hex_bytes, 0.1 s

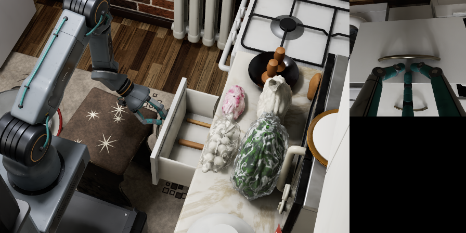R -59 1561 1006, 70 65 -29, 63 -38 68, 13, tips 0 -15 147, 13 8 147, -11 7 146. Camera 1703, -1 84 54, 100 1 0

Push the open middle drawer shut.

7818608BA8107F580CE3B8008008008008008007F780D808
